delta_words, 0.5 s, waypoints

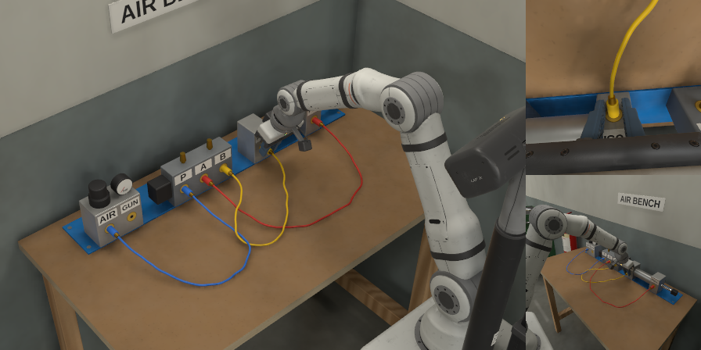R 22 1257 1599, -28 91 32, -75 0 -66, 22. Base. Camera 1314, 0 64 77, 100 -1 0

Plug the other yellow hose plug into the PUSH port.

R right 10 up 24 near 11 cw 1 open 4 B500500500
